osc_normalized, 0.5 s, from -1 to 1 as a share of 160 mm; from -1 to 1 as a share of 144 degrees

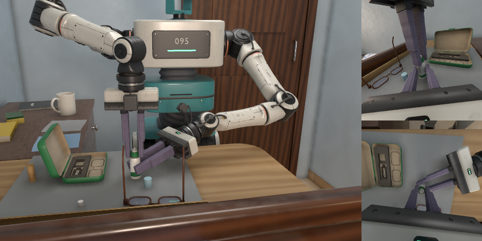R 495 -169 85, -1 0 -100, 7 100 0, 22. L 496 -168 44, 49 -83 -26, -86 -51 0, 26. Base. Camera 1250 -148 401, -95 13 -29, 13 99 0

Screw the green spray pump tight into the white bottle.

[-0.006, -0.003, 0.000, -0.001, -0.002, -0.194, 0.72, 0.000, 0.000, 0.000, 0.000, 0.000, 0.000, 0.66, 0.000, 0.000, 0.000]
